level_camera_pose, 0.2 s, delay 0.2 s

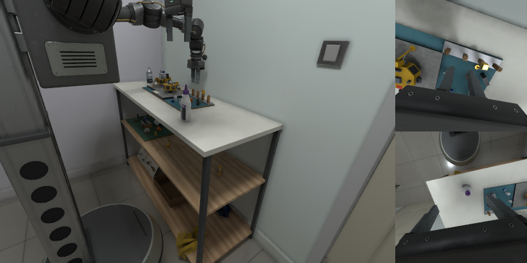R -72 -14 753, 0 100 0, -60 0 80, 110. L -5 209 1147, 0 100 1, 62 1 -79, 31. Camera 1146, 2 43 90, 100 -4 0
R482496438500600500440500580110 L499552537500600501562501421031

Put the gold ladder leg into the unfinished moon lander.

L510557525501600501564500423031
